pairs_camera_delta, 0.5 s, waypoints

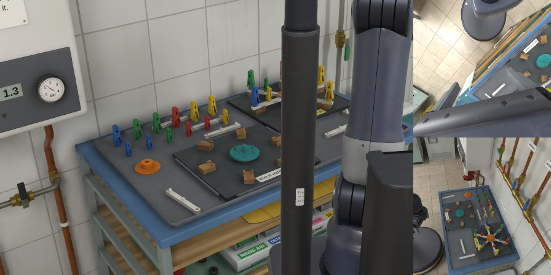R 422 -155 1257, 6 88 47, -100 6 1, 110. Base. Camera 772, -6 -88 -47

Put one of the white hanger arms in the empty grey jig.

position x=-1 y=+0 z=+1 | base forward=+21 left=+6 turn_left=+13.9
